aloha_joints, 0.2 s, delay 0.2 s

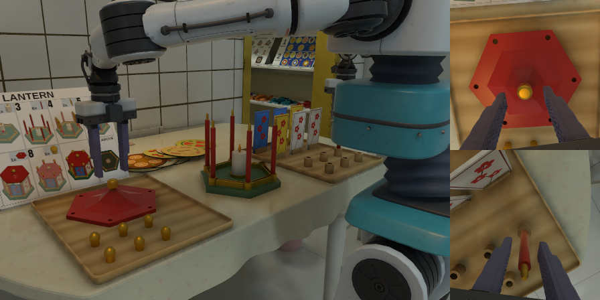R joints 84 83 -98 109 -96 77 -108, 372 -435 117, -1 0 -100, -71 -71 1, 40. L joints 78 45 -87 66 84 -81 22, 561 353 102, 0 0 -100, 0 -100 0, 56. Torso joints 393. Base. Camera -203 745 391, 67 -69 -28, -71 -70 1
[1.355, 0.778, -1.519, 1.157, 1.468, -1.422, 0.385, 0.44, 1.458, 1.456, -1.715, 1.908, -1.668, 1.341, -1.892, 0.31, 0.393, 0.000, 0.000, 0.000]

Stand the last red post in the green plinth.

[1.355, 0.778, -1.519, 1.156, 1.469, -1.422, 0.385, 0.44, 1.430, 1.448, -1.728, 1.899, -1.686, 1.299, -1.887, 0.31, 0.393, 0.000, 0.000, 0.000]
